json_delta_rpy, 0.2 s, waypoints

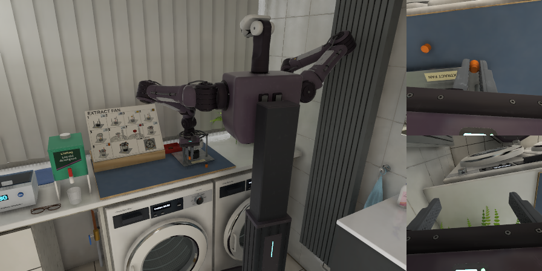R 366 -342 315, 0 0 -100, -9 100 0, 110. L 416 218 93, 1 0 -100, 1 100 0, 15. Base. Camera -956 533 739, 90 -26 -34, -28 -96 0

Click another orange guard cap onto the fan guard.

{"right": {"position": {"x": 0.0, "y": 0.1, "z": 0.0}}, "left": {"position": {"x": 19.7, "y": 2.6, "z": 49.6}, "rotation": {"roll": 0.3, "pitch": 0.2, "yaw": -0.2}, "grip": 0.00}, "base": {"forward": 0.2, "left": -0.1, "turn_left": 0.0}}
